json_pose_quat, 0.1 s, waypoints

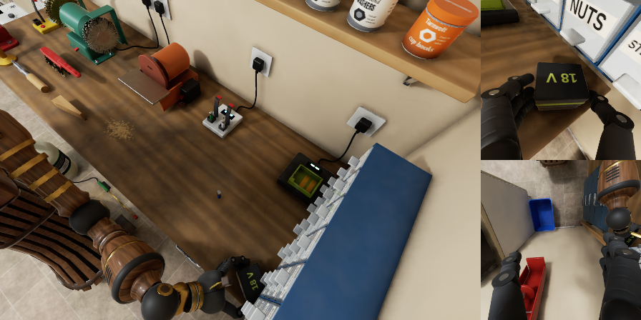R 665 30 360, 0 0 -100, 0 100 0, 126, tips 0 -75 145, 23 74 147, 0 74 147, -23 74 147. L 778 375 48, 54 63 -56, 79 -60 9, 85, tips 0 51 146, 23 -50 147, 0 -51 147, -23 -50 147. Camera 731 338 751, -25 41 -88, 78 62 7
{"right": {"position": [0.665, 0.030, 0.360], "rotation": [0.000, 0.000, -1.000, 0.000], "gripper": 0.126, "thumb": [0.000, -0.075, 0.145], "index": [0.023, 0.074, 0.147], "middle": [0.000, 0.074, 0.147], "ring": [-0.023, 0.074, 0.147]}, "left": {"position": [0.778, 0.375, 0.048], "rotation": [0.172, -0.783, -0.410, -0.434], "gripper": 0.085, "thumb": [0.000, 0.051, 0.146], "index": [0.023, -0.050, 0.147], "middle": [0.000, -0.051, 0.147], "ring": [-0.023, -0.050, 0.147]}}

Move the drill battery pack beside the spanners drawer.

{"right": {"position": [0.665, 0.029, 0.360]}, "left": {"position": [0.782, 0.381, 0.045], "rotation": [0.171, -0.784, -0.409, -0.435], "gripper": 0.093, "thumb": [0.000, 0.056, 0.145], "index": [0.023, -0.054, 0.147], "middle": [0.000, -0.054, 0.147], "ring": [-0.023, -0.054, 0.147]}}
